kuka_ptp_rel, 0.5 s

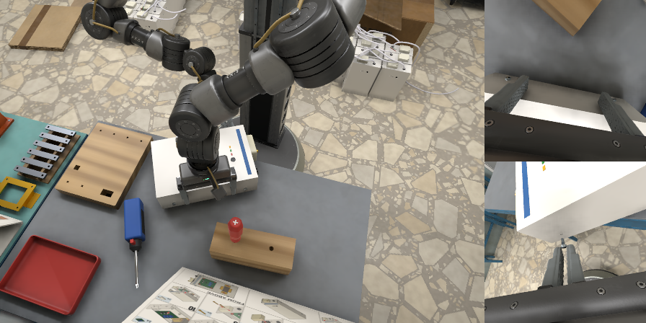R joints 29 26 -92 115 5 -52 -111, 335 32 25, 40 60 -70, 55 -77 -34, 7. L joints 87 -1 -128 72 -55 2 22, 567 81 60, 8 6 -99, 58 -81 0, 109. Torso joints 881. Base. Camera 847 284 794, -47 -19 -86, -38 92 0

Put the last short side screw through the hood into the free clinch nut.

R: PTP_REL {A1 1.45, A2 -0.91, A3 0.85, A4 -1.13, A5 -3.82, A6 0.08, A7 3.04}
R: GRIP(0.0)
L: PTP_REL {A1 0.01, A2 -0.03, A3 0.01, A4 0.03, A5 -0.04, A6 -0.02, A7 0.05}
